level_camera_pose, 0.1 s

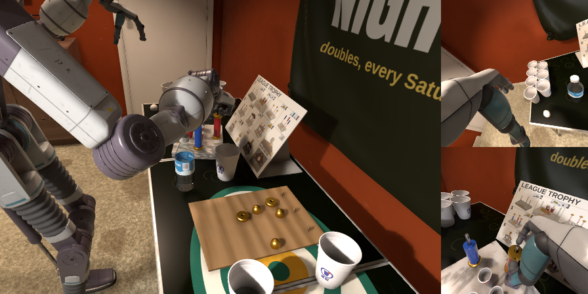R 11 492 1058, -17 94 30, 85 -2 53, 29, tips 24 24 134, 25 92 135, 9 54 92. L -418 249 1364, 1 100 3, -69 3 -72, 119, tips 21 14 152, 30 -130 154, 6 -130 154. Base. Camera 624, 2 52 86, 100 -5 0
R503623515483594530585498553029t500500500i500500500m500500500 L396562591501600503431503428119t500500500i500500500m500500500 B500500500

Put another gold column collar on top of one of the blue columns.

R503622514483594530585498553029t500499500i499500500m500500501 L396562591501600502431502428119
